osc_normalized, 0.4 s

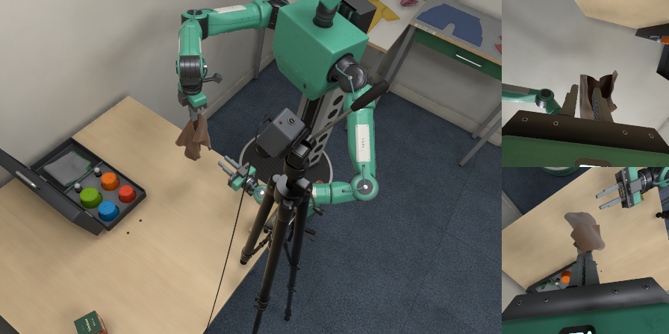R 668 51 410, 0 6 -100, 2 100 6, 2. L 585 138 183, 20 -98 6, 98 20 -4, 25. Base. Camera 1139 850 1418, -41 -42 -81, -80 59 11

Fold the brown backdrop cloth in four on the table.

[0.000, 0.000, 0.000, 0.000, 0.000, 0.000, 0.97, 0.064, -0.150, 0.001, -0.168, 0.062, -0.130, 0.55, 0.000, 0.000, 0.000]
